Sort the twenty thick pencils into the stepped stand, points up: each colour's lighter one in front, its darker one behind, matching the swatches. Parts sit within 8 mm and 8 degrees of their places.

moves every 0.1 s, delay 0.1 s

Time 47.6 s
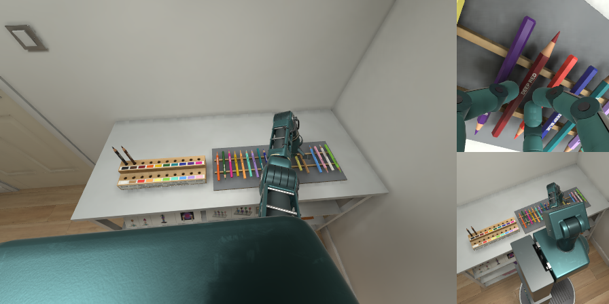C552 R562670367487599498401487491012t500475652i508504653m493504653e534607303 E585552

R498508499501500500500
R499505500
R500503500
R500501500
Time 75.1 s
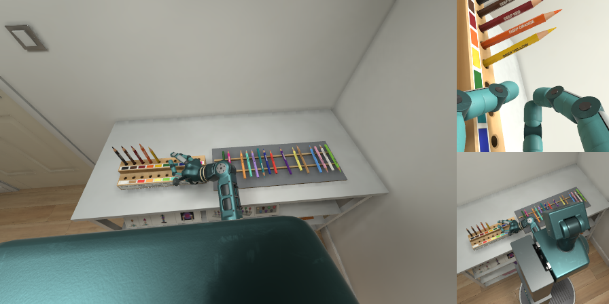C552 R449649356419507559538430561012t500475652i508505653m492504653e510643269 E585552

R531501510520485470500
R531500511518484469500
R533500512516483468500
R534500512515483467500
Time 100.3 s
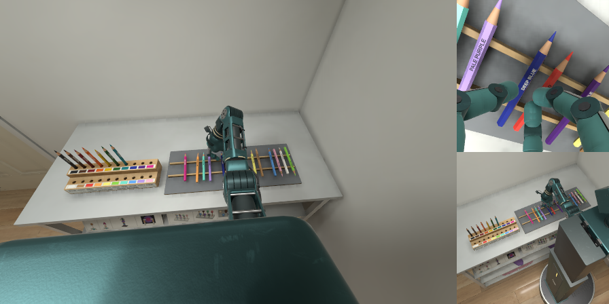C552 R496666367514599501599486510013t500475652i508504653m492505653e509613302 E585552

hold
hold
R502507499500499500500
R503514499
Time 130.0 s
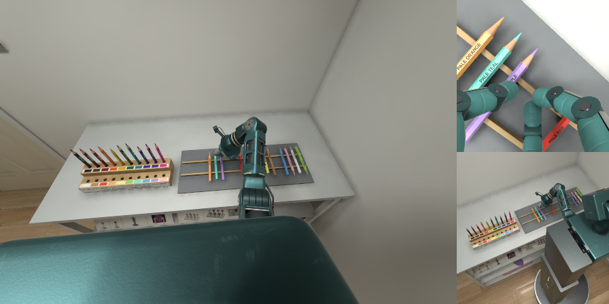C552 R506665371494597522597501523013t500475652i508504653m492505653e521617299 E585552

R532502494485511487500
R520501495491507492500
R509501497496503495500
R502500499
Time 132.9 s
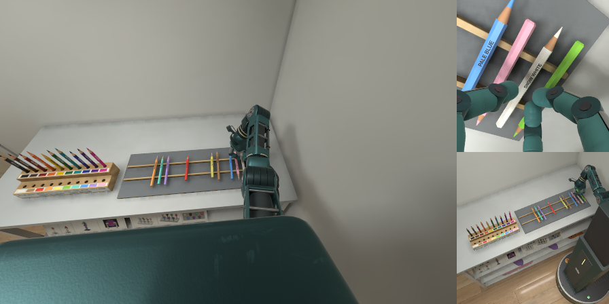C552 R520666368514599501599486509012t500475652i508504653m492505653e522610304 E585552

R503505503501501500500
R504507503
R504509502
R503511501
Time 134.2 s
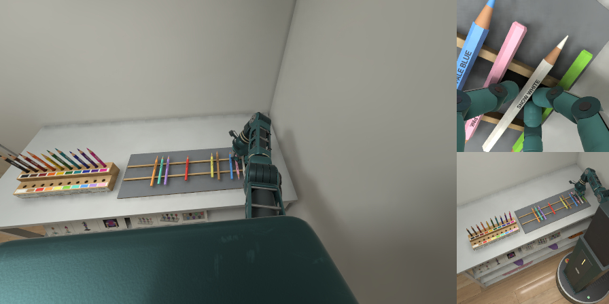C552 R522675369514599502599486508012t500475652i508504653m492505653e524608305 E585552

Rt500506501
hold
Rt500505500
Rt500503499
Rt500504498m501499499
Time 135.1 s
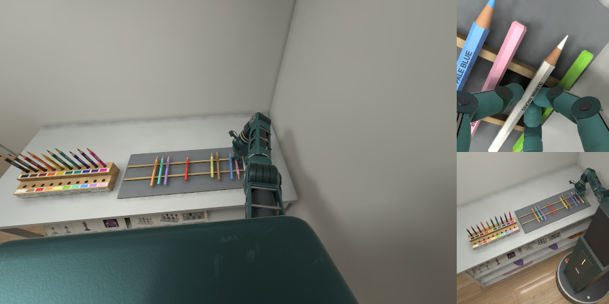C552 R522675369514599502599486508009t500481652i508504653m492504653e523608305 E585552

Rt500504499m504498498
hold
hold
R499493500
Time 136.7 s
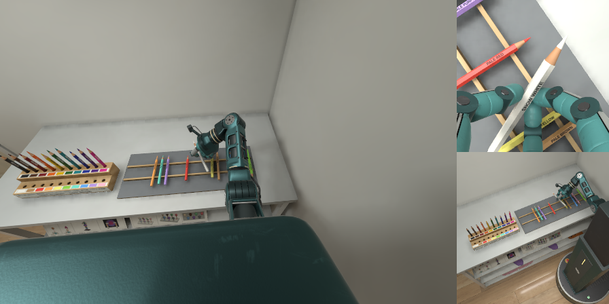C552 R464657367454584528577522560008t500481652i507504653m493504652e508623295 E585552

R437488486521489523500
R438489482522491522500
R438490479523492522500
R439491476523494521500
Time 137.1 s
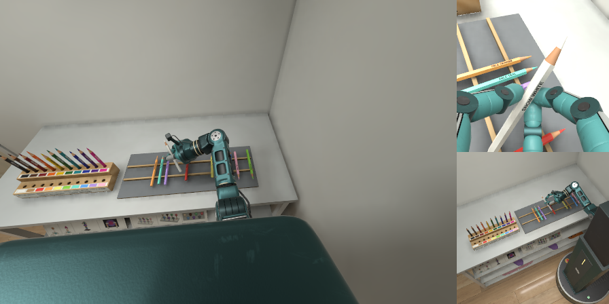C552 R435651360425552541558522578008t500481652i507504653m493504652e501632285 E585552

R441491474523496519500
R444491472523498517500
R451490473521499515500
R464492478516500510500
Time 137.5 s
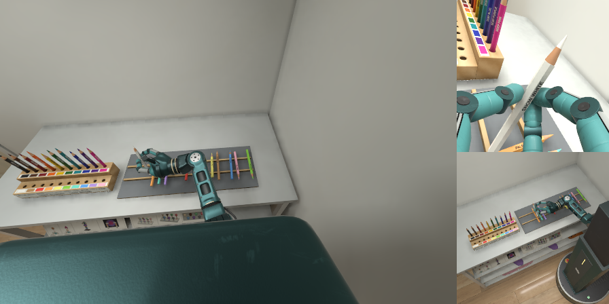C552 R412646351414518548550510586008t500481652i507504653m493504652e495636277 E585552

R478495486510501506500
R490497493505500503500
hold
hold
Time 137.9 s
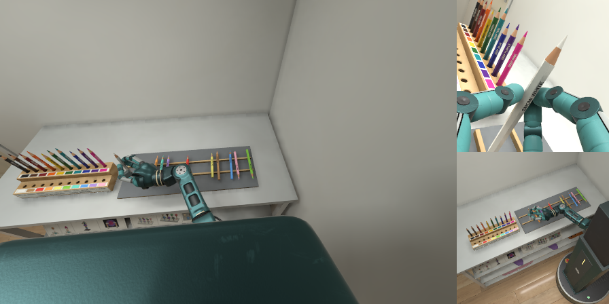C552 R401643344413501550550500587008t500481652i507504653m493504652e491638273 E585552

hold
B498500500
B492500500
B483500500
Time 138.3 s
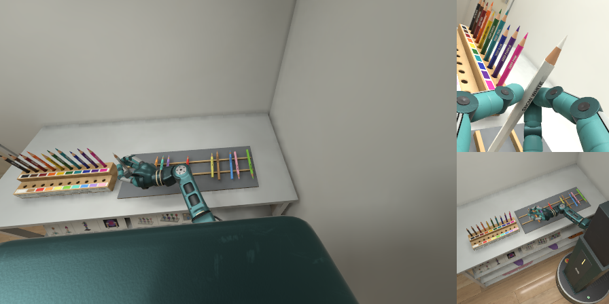C552 R401643344413500550550500587008t500481652i507504653m493504652e491638273 E585552

B473500500
B465500500
B457500500
B451500500
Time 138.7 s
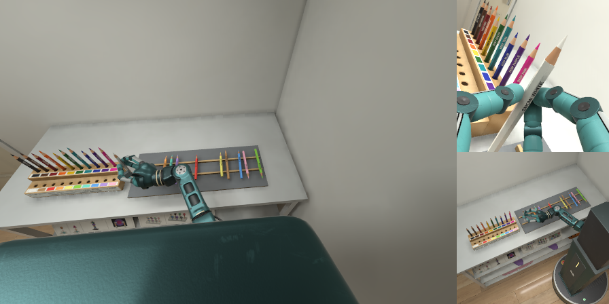C552 R401643344413501549549500587008t500481652i507504653m493504652e493638273 E585552

B445500500
B440500501
B436500501
B433500500
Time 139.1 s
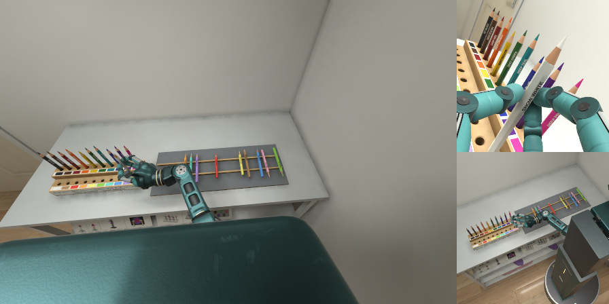C552 R401643344413501550550500587008t500481652i507504653m493504652e491638273 E585552

B432500500
B432500500
B433500500
B435500500
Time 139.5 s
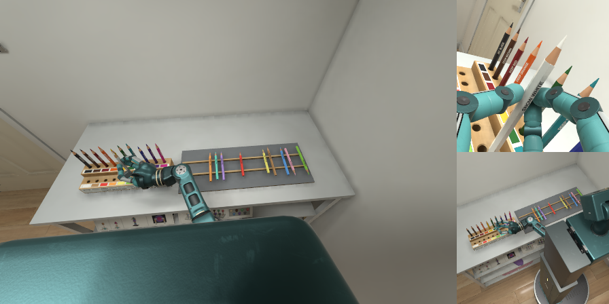C552 R401643344413501550550500587008t500481652i507504653m493504652e491638273 E585552

B439500500
B443500500
B449500501
B456500501
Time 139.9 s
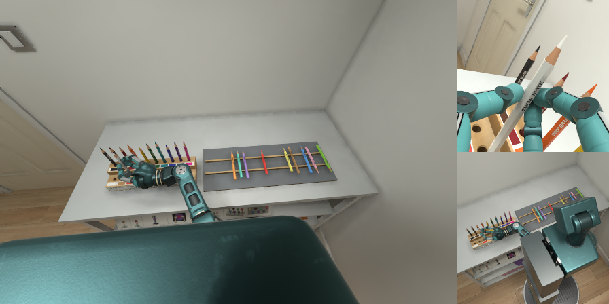C552 R401643344413501550550500587008t500481652i507504653m493504652e494638273 E585552

B463500500
B471500500
B480500500
B490500500
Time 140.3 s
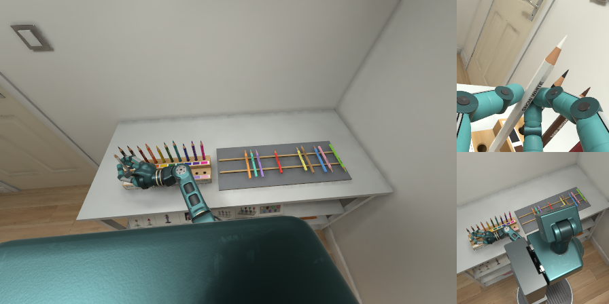C552 R401643344413501550550500587008t500481652i507504653m493504652e492638273 E585552

hold
hold
hold
hold
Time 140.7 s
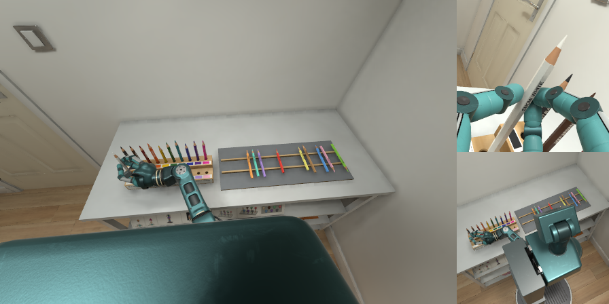C552 R401643344413500550550500587008t500481652i507504653m493504652e491638273 E585552

hold
R497503500
R495506499501501500500
R495507499
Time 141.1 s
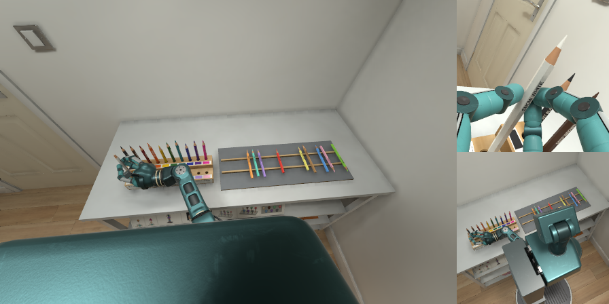C552 R400644344413501550550500587008t500481652i507504653m493504652e491637273 E585552

R496507500
R498504500
hold
hold
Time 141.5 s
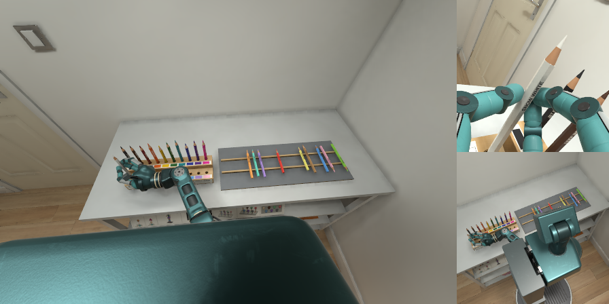C552 R399646344414500550550500586008t500481652i507504653m493504652e490637273 E585552

R500503501500500502500
R499507501501500504500
R499508501
R500507500
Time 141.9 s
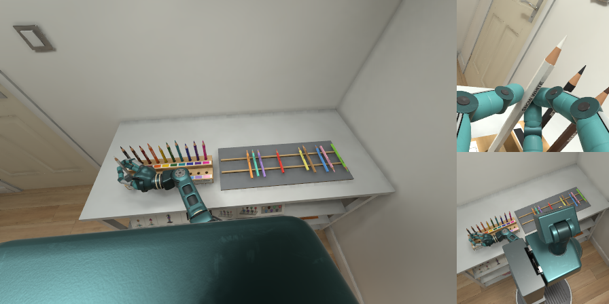C552 R398649344414497550550501586008t500481652i507504653m493504652e489636274 E585552

R501508499
R501510500
R500512500
R499514500
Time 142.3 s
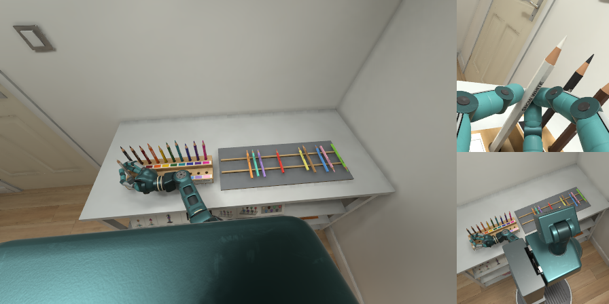C552 R399653344414497550550501586008t500481652i507504653m493504652e488635276 E585552

R499513500
R500511500
hold
hold
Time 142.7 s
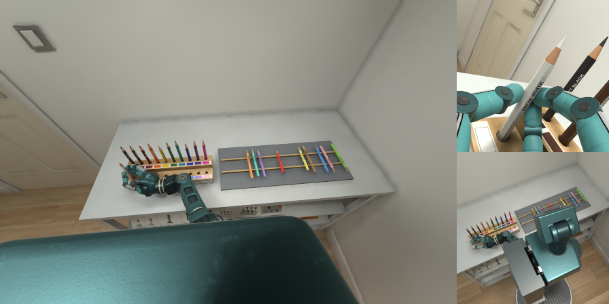C552 R398658344414497550550500586008t500481652i507504653m493504652e487633278 E585552

R500500500
hold
Rt500493500i500500499m500500501
Rt500488500
Rt500484499
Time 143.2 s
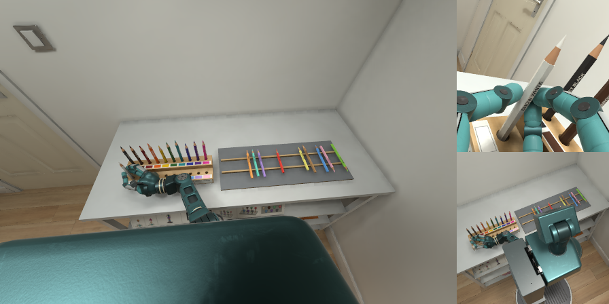C552 R398658344414497550550500586010t500478652i507504653m492504653e487633278 E585552

Rt500494500
Rt500503500m501500499
Rt500507501
Rt500506500
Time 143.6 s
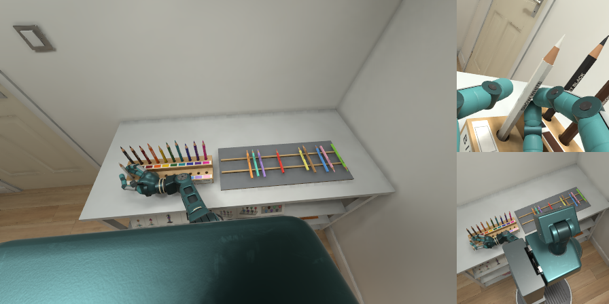C552 R398658344414497550550500586015t500470652i508504652m492504653e487633278 E585552

Rt500503500
hold
hold
R505500498
R510500496
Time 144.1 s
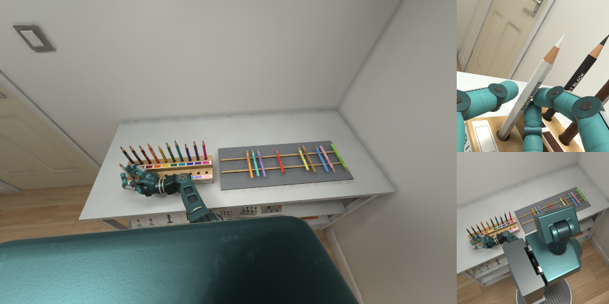C552 R399658344414497550550500586013t500474652i508504652m492504653e488634277 E585552

R517498492
R524495491499500500500
R534490496495499498500
R545486503491498496500
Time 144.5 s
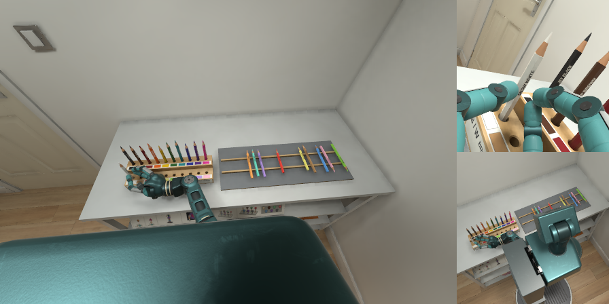C552 R410655341413500550550503587013t500474652i508504652m492504653e496641269 E585552

R555488508487499493500
R561492509483501489500
R565497509480504486500
R566501508479506485500
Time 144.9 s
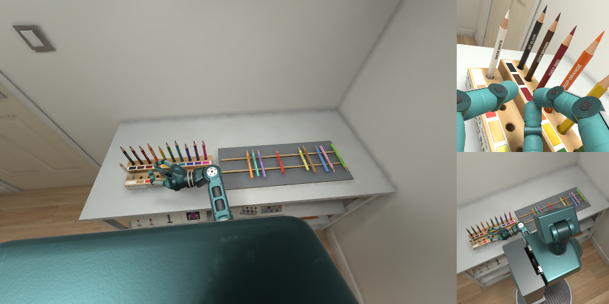C552 R436652344416526548553516583013t500474652i508504652m492504653e507644266 E585552

R566502508479508485500
R566502509479511484500
R565502512478513482500
R564502516477515481500
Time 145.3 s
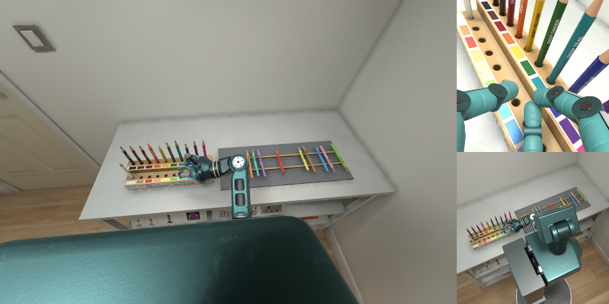C552 R466655348434560546570525567013t500474652i508504652m492504653e515643270 E585552

R561505522477517480500
R557508528477518479500
R551510531477518478500
R544511530479518478500
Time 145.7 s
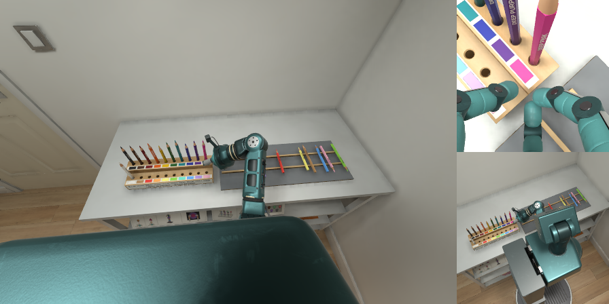C552 R489658357464586535589521541013t500474652i508504652m492504653e519636280 E585552

R537511525481516480500
R532511520484514481500
R528509514487511482500
R524508508489509484500
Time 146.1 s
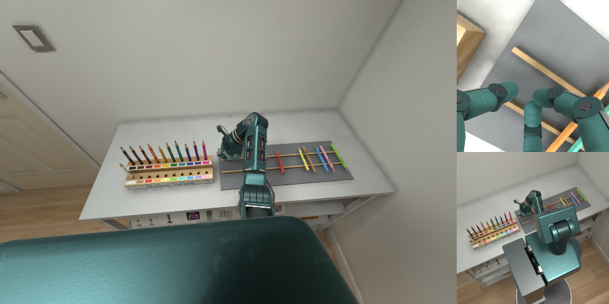C552 R508664367500599511599498514013t500474652i508504652m492504653e520618298 E585552

R518506504492506488500
R511503502495504492500
R505501501
R501500500
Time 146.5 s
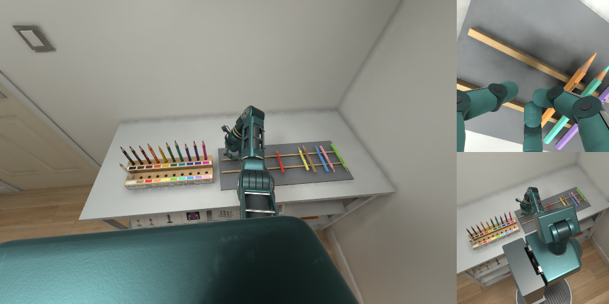C552 R514666368513599501599486508013t500474652i508504652m492504653e519612303 E585552

hold
hold
hold
B505500500
B515500500
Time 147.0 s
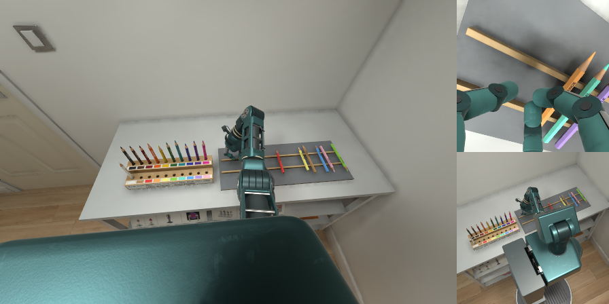C552 R514666368514599502599486508013t500474652i508504652m492504653e520612303 E585552

B526500500
R503500500500500500500 B536500500
R503500500 B545500500
B552500500
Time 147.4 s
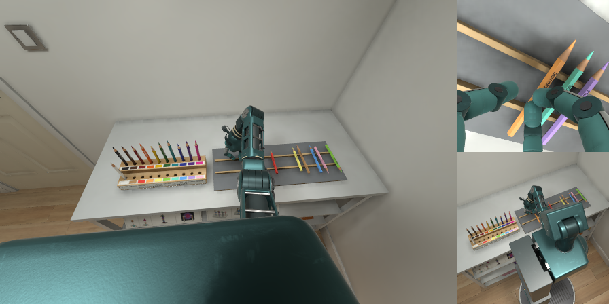C552 R514666368514599502599486508013t500474652i508504652m492504653e522612303 E585552

B558500500
B562500500
B565500500
B566500500
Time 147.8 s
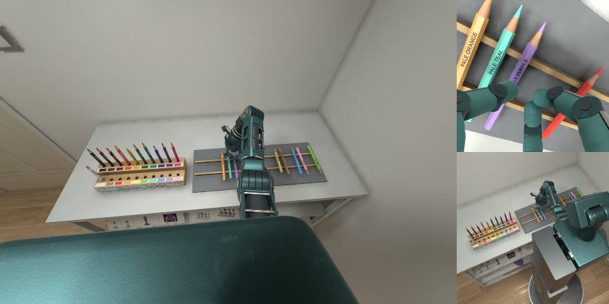C552 R514666368514599502599486508013t500474652i508504652m492504653e523612303 E585552

B565500500
B562500500
B558500500
B552500500
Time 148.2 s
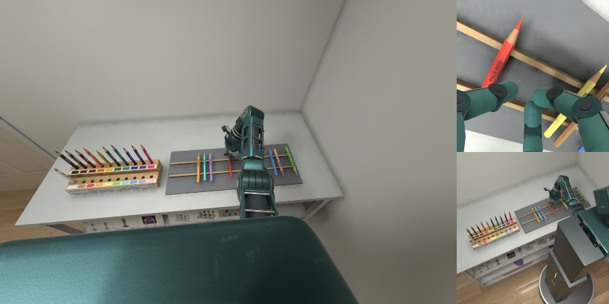C552 R514666368514599502599486508013t500474652i508504652m492504653e522612303 E585552

B545500500
B536500500
B526500500
B516500500
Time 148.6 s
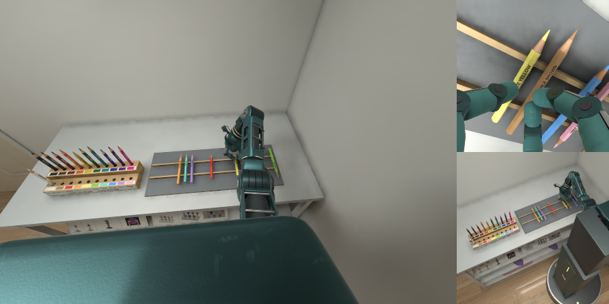C552 R514666368514599502599486508013t500474652i508504652m492504653e519612303 E585552

hold
hold
B500500500
R498498500
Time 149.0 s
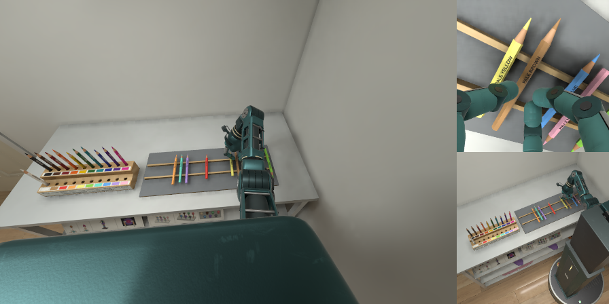C552 R514666368514599502599486508013t500474652i508504652m492504653e519612303 E585552

R498497500
R498499500
R498502500499500500500
hold
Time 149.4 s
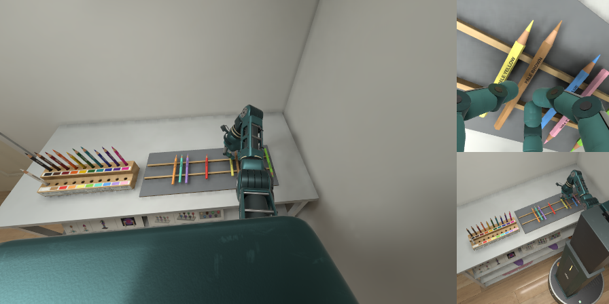C552 R513665368514599502599486508013t500474652i508504652m492504653e518612303 E585552

R500500500
hold
hold
R503507500
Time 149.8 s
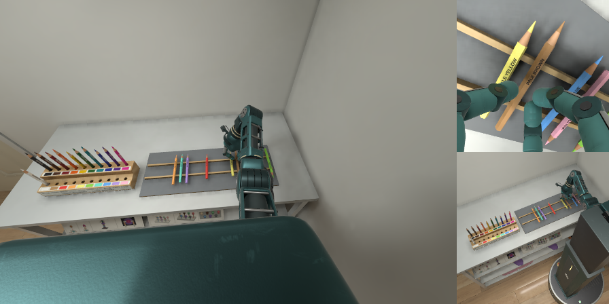C552 R513666368514599501599486508013t500474652i508504652m492504653e518612303 E585552

R505513501
R505515501
R503514501
R502511500
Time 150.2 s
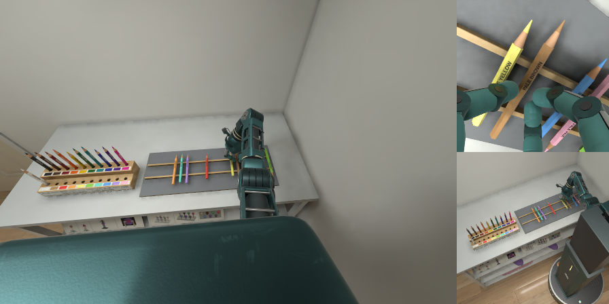C552 R515671368514599501599486508013t500474652i508504652m492504653e519611303 E585552

R501507500
R501505500
R501503500
R500502500
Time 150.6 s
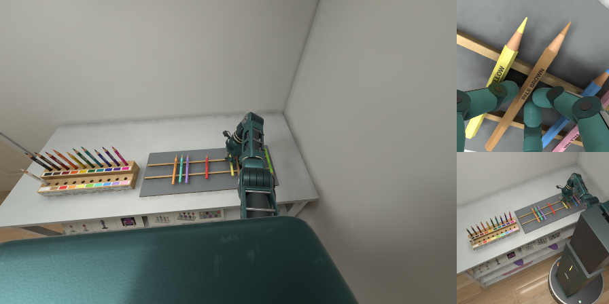C552 R515674368514599501599486508013t500474652i508504652m492504653e520611304 E585552

hold
hold
hold
hold
